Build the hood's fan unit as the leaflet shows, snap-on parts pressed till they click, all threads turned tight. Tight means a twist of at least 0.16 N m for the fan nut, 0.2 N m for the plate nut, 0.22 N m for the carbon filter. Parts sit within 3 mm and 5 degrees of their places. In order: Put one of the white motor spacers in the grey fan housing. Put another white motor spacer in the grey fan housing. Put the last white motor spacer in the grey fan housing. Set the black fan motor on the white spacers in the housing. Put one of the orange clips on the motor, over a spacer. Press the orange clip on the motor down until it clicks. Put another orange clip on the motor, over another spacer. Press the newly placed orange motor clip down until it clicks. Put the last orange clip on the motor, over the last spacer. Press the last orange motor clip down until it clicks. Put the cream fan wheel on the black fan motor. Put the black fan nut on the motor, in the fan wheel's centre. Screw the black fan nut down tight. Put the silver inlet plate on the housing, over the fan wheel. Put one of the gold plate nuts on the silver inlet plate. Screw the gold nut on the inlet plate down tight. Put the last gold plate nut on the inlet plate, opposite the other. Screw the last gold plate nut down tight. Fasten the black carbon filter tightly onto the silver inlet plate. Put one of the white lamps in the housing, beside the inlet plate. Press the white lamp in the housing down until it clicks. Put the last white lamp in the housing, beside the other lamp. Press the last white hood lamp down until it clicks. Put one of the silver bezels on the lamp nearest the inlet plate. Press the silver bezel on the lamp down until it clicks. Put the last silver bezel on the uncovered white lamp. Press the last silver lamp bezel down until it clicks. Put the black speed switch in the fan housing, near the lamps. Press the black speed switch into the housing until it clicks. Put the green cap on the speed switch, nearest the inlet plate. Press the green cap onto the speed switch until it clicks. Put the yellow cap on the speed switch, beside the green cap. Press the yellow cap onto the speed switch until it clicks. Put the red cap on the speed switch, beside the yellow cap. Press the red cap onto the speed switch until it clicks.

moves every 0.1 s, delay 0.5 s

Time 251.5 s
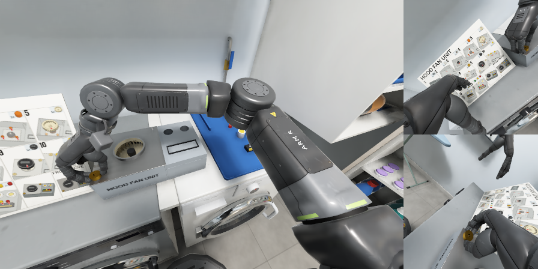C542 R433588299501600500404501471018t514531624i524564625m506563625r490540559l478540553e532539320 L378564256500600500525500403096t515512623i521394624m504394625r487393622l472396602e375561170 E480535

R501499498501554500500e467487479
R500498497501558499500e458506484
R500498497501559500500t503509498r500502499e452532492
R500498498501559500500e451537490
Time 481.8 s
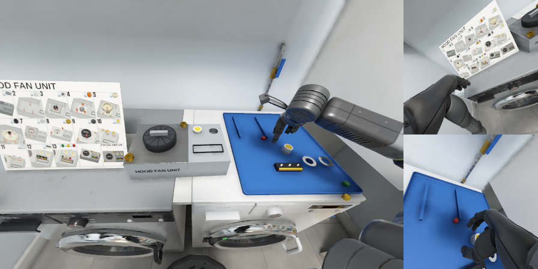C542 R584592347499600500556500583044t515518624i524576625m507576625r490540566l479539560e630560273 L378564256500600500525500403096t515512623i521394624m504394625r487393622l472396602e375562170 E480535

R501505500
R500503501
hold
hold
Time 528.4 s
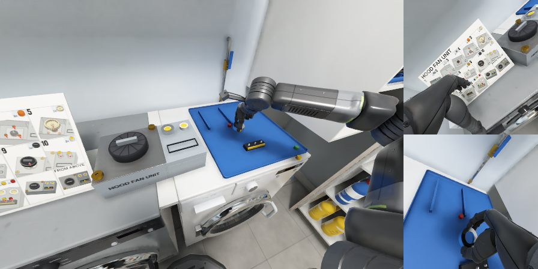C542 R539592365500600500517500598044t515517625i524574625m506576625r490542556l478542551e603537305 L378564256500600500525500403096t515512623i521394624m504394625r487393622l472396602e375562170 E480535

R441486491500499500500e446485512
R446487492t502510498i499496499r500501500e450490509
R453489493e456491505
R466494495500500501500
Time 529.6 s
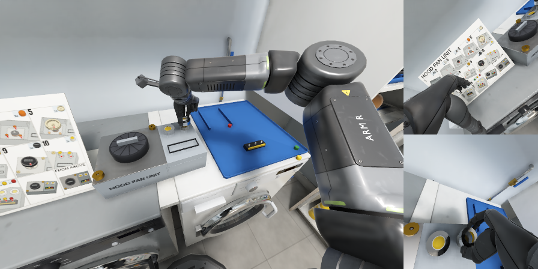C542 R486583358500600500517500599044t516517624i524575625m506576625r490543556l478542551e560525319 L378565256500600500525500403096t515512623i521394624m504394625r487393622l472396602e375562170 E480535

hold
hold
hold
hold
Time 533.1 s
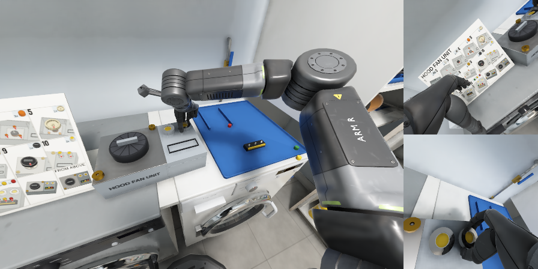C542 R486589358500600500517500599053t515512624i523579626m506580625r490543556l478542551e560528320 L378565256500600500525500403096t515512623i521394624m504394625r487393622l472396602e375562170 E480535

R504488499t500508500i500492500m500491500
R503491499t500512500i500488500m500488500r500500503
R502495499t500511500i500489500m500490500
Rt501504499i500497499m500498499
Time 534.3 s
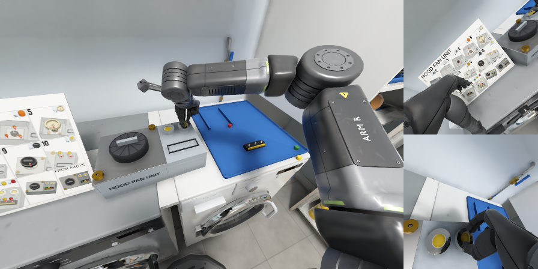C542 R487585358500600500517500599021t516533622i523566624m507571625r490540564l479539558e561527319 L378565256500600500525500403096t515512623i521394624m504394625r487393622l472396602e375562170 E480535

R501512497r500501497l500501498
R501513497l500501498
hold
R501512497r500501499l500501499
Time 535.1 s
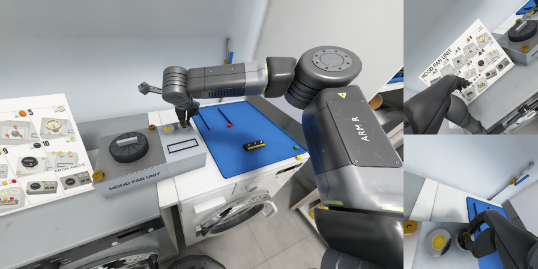C542 R487587359499600502517498598014t517538621i522563623m506569624r490541557l478541552e560527320 L378565256500600500525500403096t515512623i521394624m504394625r487393622l472396602e375562171 E480535

R501495498t499477503i501516502m501510500r500499505l501498507
Ri501514502m501510501
Ri501507500r500500502l500500504
Rr500500502
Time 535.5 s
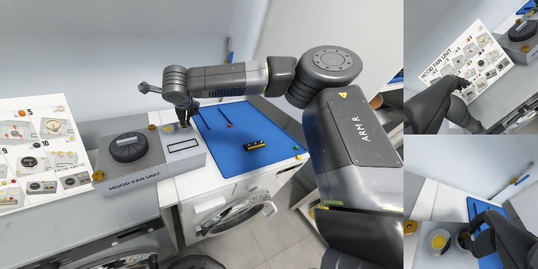C542 R487586358500600501517499599017t516536621i522565623m506570625r490541557l478541551e561527319 L378565256500600500525500403096t515512623i521394624m504394625r487393622l472396602e375562170 E480535

Rr500500502l500500501
R501500500r500500502
R501504500r500500502
R501508499r500500502
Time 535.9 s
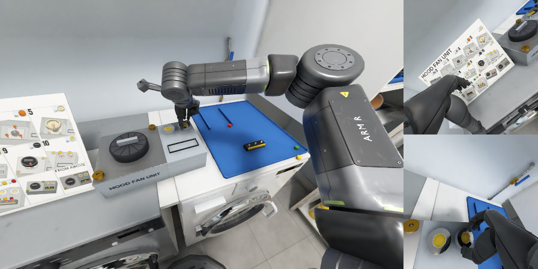C542 R487585357500600500517500599052t515514624i524581626m507581625r490540562l479539558e561526319 L378565256500600500525500403096t515512623i521394624m504394625r487393622l472396602e375562170 E480535

R501510499
R501509500
R501506500
hold
hold
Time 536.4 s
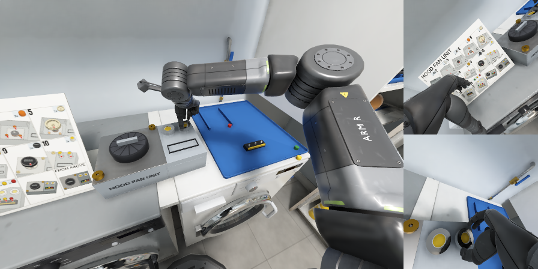C542 R487586358500600500517500599054t515513624i524581625m507581625r490540565l478539559e561527319 L378565256500600500525500403096t515512623i521394624m504394625r487393622l472396602e375562170 E480535

Rt500503500i500497500m500497500
Rt500505500i500495500m500495500
Ri500495500m500495500
Rt500504500i500495500m500495500
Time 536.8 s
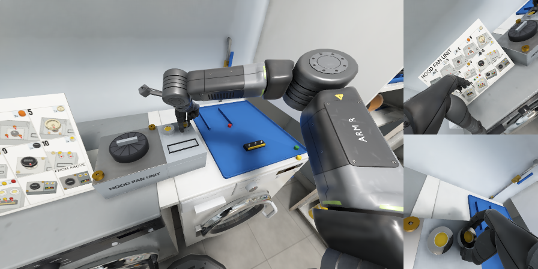C542 R487589358500600500517500599054t515513624i524581625m507581625r490540566l478539559e560528320 L378565256500600500525500403096t515512623i521394624m504394625r487393622l472396602e375562170 E480535

Rt500499500i500495500m500495500
Rt500503500i499499500m500498499
Rt501511499i499497500m499496499r500500498l500500499
Rt501519497i499494499m499494498r500500497l501500497
Rt501519497i499492499m500492498
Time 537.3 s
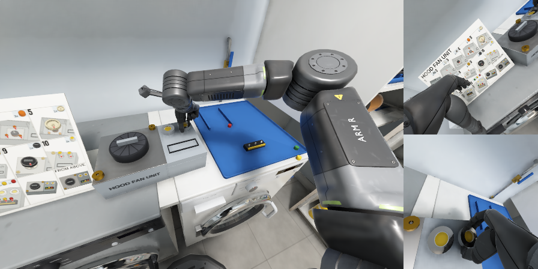C542 R487589357500600500517500599046t515516624i524577625m507576626r490540566l478539559e560528320 L378565256500600500525500403096t515512623i521394624m504394625r487393622l472396602e375562170 E480535

R502497500t501519496i499489498m500490497r500500497l501501497
R502496500r500500497
R501496500l500500498
Rr500500497l500500498
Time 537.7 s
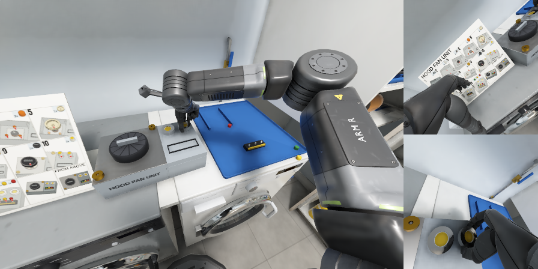C542 R487589357500600500517500599043t515518624i524576626m506575625r490540564l479539558e560528320 L378565256500600500525500403096t515512623i521394624m504394625r487393622l472396602e375562170 E480535

hold
Rr500501497l500501498
hold
R502497499
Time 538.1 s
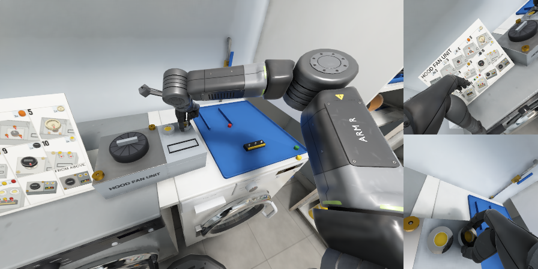C542 R487588358500600500517500599042t515518624i524575625m506575625r491540560l479540554e561528320 L378565256500600500525500403096t515512623i521394624m504394625r487393622l472396602e375562170 E480535

R502493499m500491498r499501499l500501499
R501491500
R501492500
Rt500519496r500501499
hold
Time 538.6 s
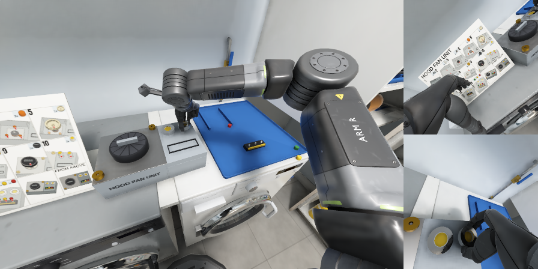C542 R487588358500600500517500599042t515518624i524575625m506575625r491541557l479541552e561528320 L378565256500600500525500403096t515512623i521394624m504394625r487393622l472396602e375562170 E480535

hold
hold
hold
hold
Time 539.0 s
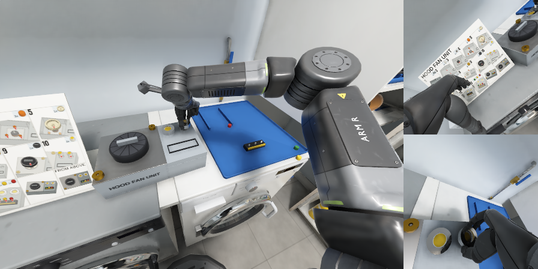C542 R487586358500600500517500599042t515518624i524576625m506575625r490542557l478542551e561527319 L378565256500600500525500403096t515512623i521394624m504394625r487393622l472396602e375562170 E480535

hold
R500501499
R500503499e497497499
R501504499e497497499
R501502500t502519496e499500500
Re499502501
hold
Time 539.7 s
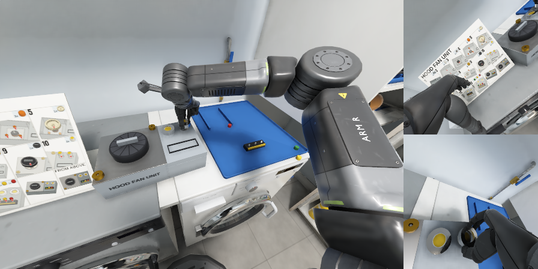C542 R487586357500600500517500599042t514518624i524575625m506575625r490542556l478542551e561527319 L378565256500600500525500403096t515512623i521394624m504394625r487393622l472396602e375562170 E480535

hold
R502500499
hold
hold
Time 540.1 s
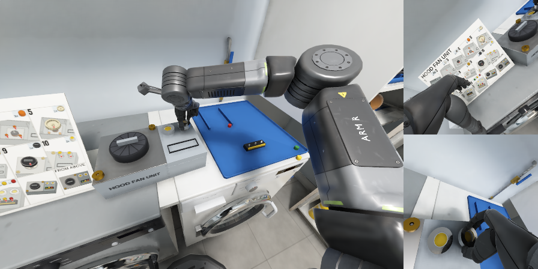C542 R487587357500600500517500599042t514518624i524575625m506575625r490542556l478542551e560527319 L378564256500600500525500403096t515512623i521394624m504394625r487393622l472396602e375562170 E480535

R501502500
R501505500t502514498i499492499m500493498
R501505499t501505500i500497500m500498500
Rt500499500i500501500m500501500
Ri500501500
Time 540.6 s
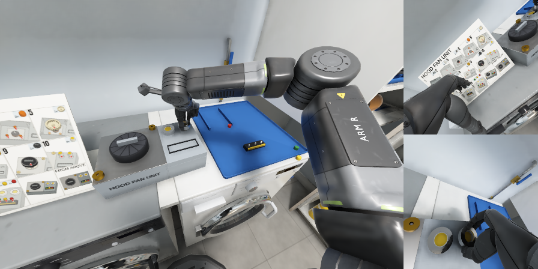C542 R487588357500600500517500599042t514518624i524575625m506575625r490542556l478542551e560527319 L378565256500600500525500403096t515512623i521394624m504394625r487393622l472396602e375562170 E480535

Rt500499500i500502500m500502500
Rt500498500i500502500m500502500
Rt500497500i500503500m500503500
Rt500498500m500503500r500500501l500500501
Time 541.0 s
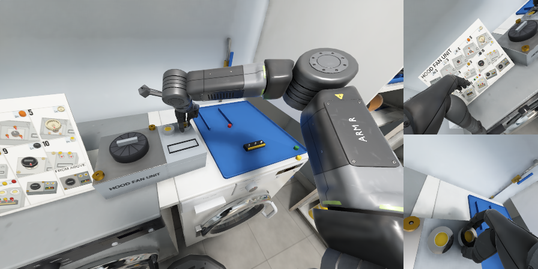C542 R487589357500600500517500599044t515517624i524576626m506575626r490542556l478542551e560528320 L378565256500600500525500403096t515512623i521394624m504394625r487393622l472396602e375562170 E480535

Rr500500503
Rr500499503l501498505
Rr500498507l500498504
R501494500l500499502
R501488500t500503500i500497500m500497500r500499505l500499504
R501486500t500509500i500491500m500491500r500500503l501499504
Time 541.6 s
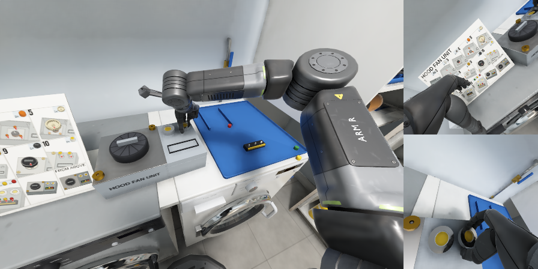C542 R487589357500600500517500599052t515514624i524580626m506580626r490542557l478542552e560528320 L378565256500600500525500403096t515512623i521394624m504394625r487393622l472396602e375562170 E480535

R501490500t500512500i500488500m500487500
R501494500t500501500i500499500m500499500
Rt501506499i499497499m500497499r500500499l500500499
Rt501514497i499493498m500492497r500500497l500500497
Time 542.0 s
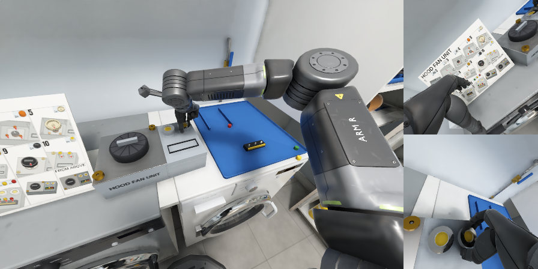C542 R487587357500600500517500599049t515515624i524578626m506579626r490540565l478539558e560527319 L378565256500600500525500403096t515512623i521394624m504394625r487393622l472396602e375562170 E480535

Rt502520496i499489498m500489497l501500497
R501500499t500497501i500501501m500500501r500500501l500500501
R501502500t499494502i501503501m500502501
R501505500t499491502i501502501m500503501l500500502
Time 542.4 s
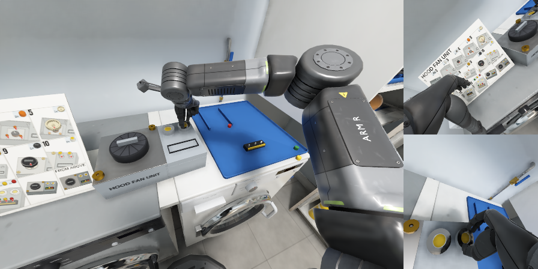C542 R487585358500600500517500599036t515522624i524572625m506572626r490540566l479539559e560526319 L378565256500600500525500403096t515512623i521394624m504394625r487393622l472396602e375562170 E480535

R501507500
R501509499
R501512499m500500501
R501514499t500498501
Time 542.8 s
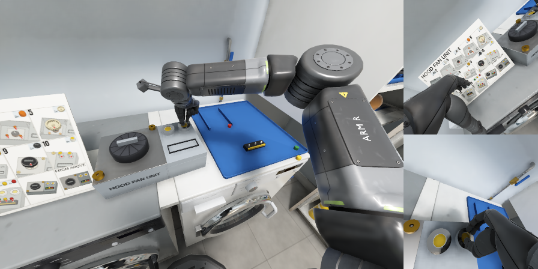C542 R487585357500600500517500599023t515529624i523567625m506567625r490540565l479539559e560527319 L378565256500600500525500403096t515512623i521394624m504394625r487393622l472396602e375562170 E480535

R502515499t500502500i500498500m500499500
Rt501509499i499495499m500496499r500500497l500501498
R501514500t501514496i499492498m500493497l501500497
R501509500t501513497m500495498r500500497l501500497
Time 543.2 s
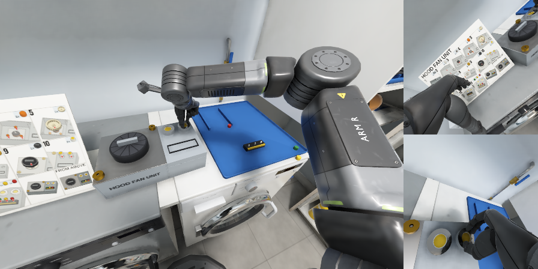C542 R486586358499600501517499599024t515528624i524567625m506567625r490540566l479539559e560527320 L378565256500600500525500403096t515512623i521394624m504394625r487393622l472396602e375562171 E480535

R502504501t501511497i499493498r500500498l501500498
R502499500t500498500i500501500m500504501r500500499l500501500e498495498
R502495498t499482503i500510501m500513502r500500502l500500502
R501494498t499475503i500516501m500518502r500501503l500500504
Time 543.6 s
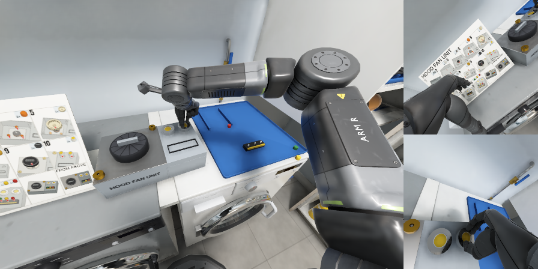C542 R486586358499600501517499599020t515530623i524567625m506563624r490540564l479539557e560528320 L378565256500600500525500403096t515512623i521394624m504394625r487393622l472396602e375562171 E480535

Rt500480502i500514501r500500502l500499502
Rr500500502l500500502
hold
hold
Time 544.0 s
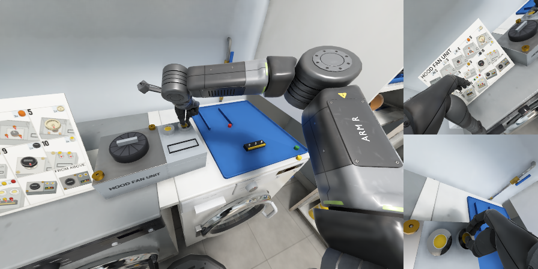C542 R487586357500600500517500599018t515534622i523566624m506566624r490540563l479540556e561526319 L378565256500600500525500403096t515512623i521394624m504394625r487393622l472396602e375562170 E480535

R502500500
R502503499
R502507499
R501510500
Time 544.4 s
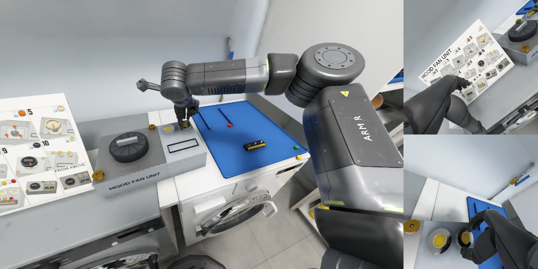C542 R487585357500600500517500599051t515514624i523580625m506580625r490540566l479539560e560526319 L378564256500600500525500403096t515512623i521394624m504394625r487393622l472396602e375562170 E480535

R501510500
R501507500
hold
hold
Rt500504500i500497500m500498500
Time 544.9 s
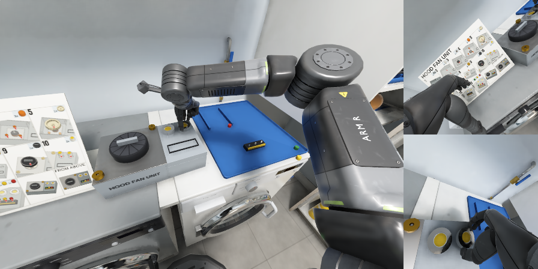C542 R487587357500600500517500599051t515514624i523580625m506580625r490540566l479539560e560527319 L378565256500600500525500403096t515512623i521394624m504394625r487393622l472396602e375562170 E480535

Rt500506500i500495500m500496500
Rm500496500
Rt500499500i500495500m500496500
Rt500502500i500499500m500499500
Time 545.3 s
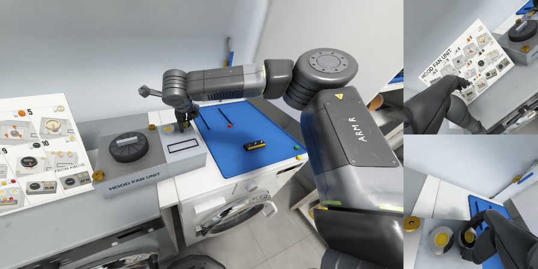C542 R487589357500600500517500599051t515514624i523580625m506580625r490540566l479539560e560528320 L378565256500600500525500403096t515512623i521394624m504394625r487393622l472396602e375562170 E480535

Rt501510499i500496499m500497499r500500498l500500498
R501499499t501518497i499493499m500494499r500500497
Rt501520496i499492498m500493498l501500497
Rt501520496i499490498m500491498r500500497
R501497500r500500497l501501497
R501495500i499490499
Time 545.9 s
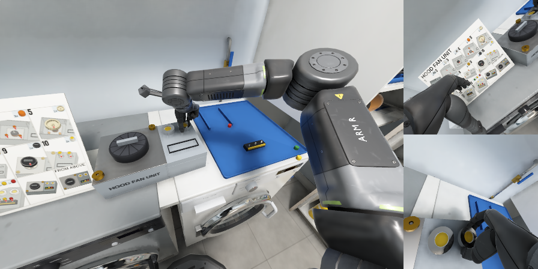C542 R487589357500600500517500599044t515517624i524576625m506576625r490540565l479539559e560528320 L378565256500600500525500403096t515512623i521394624m504394625r487393622l472396602e375562170 E480535

Rr500500497l500500498
R501495500l500500498
Rr499500497l500500498
hold
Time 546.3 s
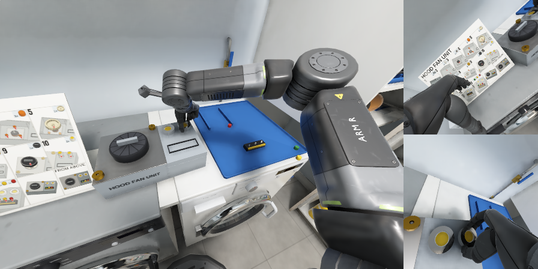C542 R487589357500600500517500599043t515518624i524576625m506575625r491540562l479539556e560528320 L378565256500600500525500403096t515512623i521394624m504394625r487393622l472396602e375562170 E480535

Rt502520496r500501498l500501498
Rt501510499i500495499m500496499r500501500l500500499
R501497499t500501500i500501500m500499500r500500501l500500501
Rt500499500m500501500
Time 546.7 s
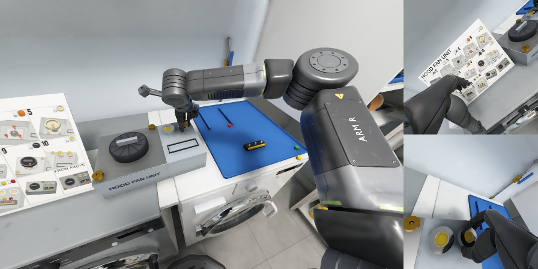C542 R487589357500600500517500599043t515518624i524575626m506575625r490540559l479540553e560528319 L378564256500600500525500403096t515512623i521394624m504394625r487393622l472396602e375562170 E480535

Rt500499500i500502500m500502500
Rt500498500i500502500m500502500
Rt500498500i500503500m500502500
Rt500496500i500504500m500504500r500500502l501499502
Rt500497500i500503500r500500504l501498503
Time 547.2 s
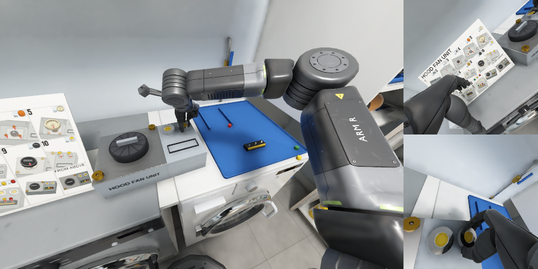C542 R487588357500600500517500599046t515516624i524577626m507577626r490540558l478540553e560528319 L378564256500600500525500403096t515512623i521394624m504394625r487393622l472396602e375562170 E480535

R502500500l501498503
Rt501500500r500500502l500500502
Rr500500502l500500502
Rr500500502
Rr500500502l500500502
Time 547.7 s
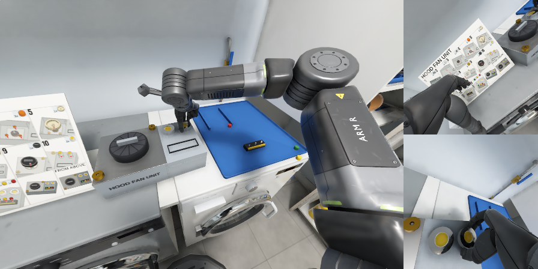C542 R487588357500600500517500599054t514512625i524581626m507581626r490540561l479539555e560528319 L378565256500600500525500403096t515512623i521394624m504394625r487393622l472396602e375562170 E480535

Rr500500502
Rr500500502
Rl500501501
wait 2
R502493500
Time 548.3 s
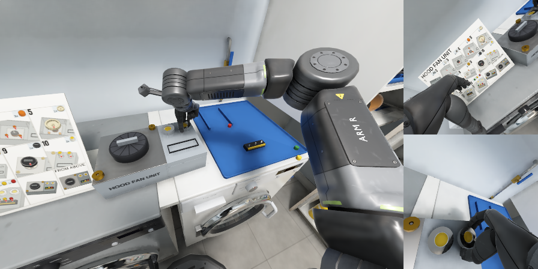C542 R487589357500600500517500599055t515512625i524581626m507582626r490540565l479539559e560528320 L378565256500600500525500403096t515512623i521394624m504394625r487393622l472396602e375562170 E480535

R504487500t500503500i500497500m500497500
R509485499500499500500t500505500i500495500m500494500
R516490498500497500500i500495500
R528496498500494500500t499500500i500499500m500499500e532498494
R540501498500492500500t500505499i500497499m500497499r500500499e545503492
R553504497500491500500t500502500i500498500m500498500r499500500e558507487
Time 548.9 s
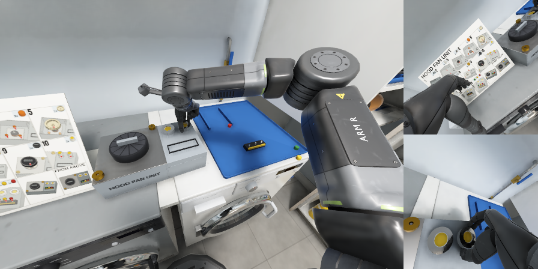C542 R487587358500600500517500599054t515513625i524581626m507581626r490540566l478539560e561527319 L378565256500600500525500403096t515512623i521394624m504394625r487393622l472396602e375562170 E480535

R559505497500490500500t500504500i500497500m500497500e564512482
R562505497500489500500t500510499i499494500m500495499r500501498l501500498e565517477
R562504497500488500500t499500500i500501500m500501500r501500500l501500500e565520471
R561505496500488500500t500497500i500502500m500502500r500500501
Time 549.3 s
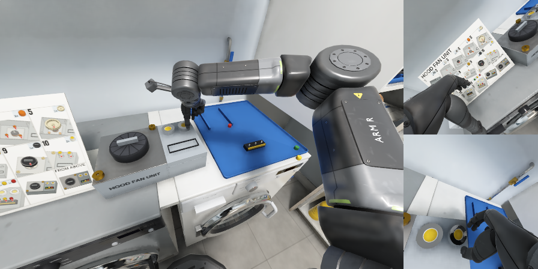C542 R497584357500600500510500599045t515517624i524576625m507576625r490540566l478539560e572526317 L378565256500600500525500403096t515512623i521394624m504394625r487393622l472396602e375562170 E480535

R562505497500488500500
R562506497500489500500
R562505497500489500500
R560505497500489499500
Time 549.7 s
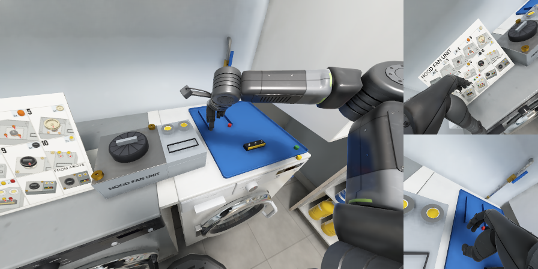C542 R519587356500600500496500600033t515524624i523572625m507572625r490540565l479540559e596532309 L378564256500600500525500403096t515512623i521394624m504394625r487393622l472396602e375562170 E480535

R557504497500489499500
R547506498500491500500
R536508499500493500500
R522513500499495499500
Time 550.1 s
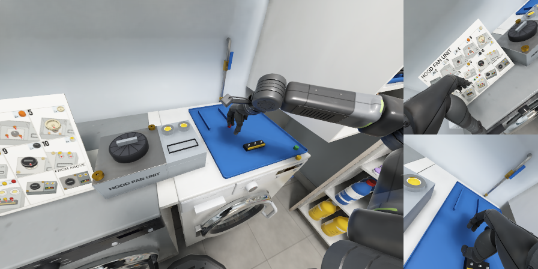C542 R542589355500600500480500598041t515519624i523575625m507575625r490540566l479539560e617545293 L378565256500600500525500403096t515512623i521394624m504394625r487393622l472396602e375562170 E480535

R513517500
R506519500
R502516500500500500500
R500510500
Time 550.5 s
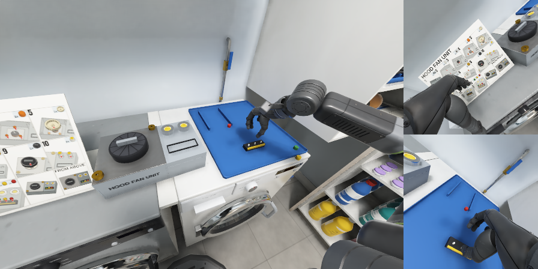C542 R561592354500600501468499595041t515519624i523575625m507575625r490540566l479539560e627556279 L378564256500600500525500403096t515512623i521394624m504394625r487393622l472396602e374562170 E480535

R499506500
hold
hold
R500500501
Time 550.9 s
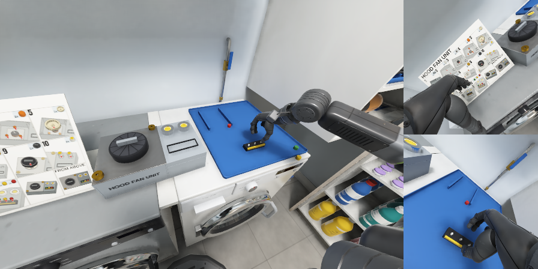C542 R565598353500600500466500594041t515519624i523575625m507575625r490540566l479539560e629558276 L378565256500600500525500403096t515512623i521394624m504394625r487393622l472396602e374562170 E480535

hold
hold
hold
hold
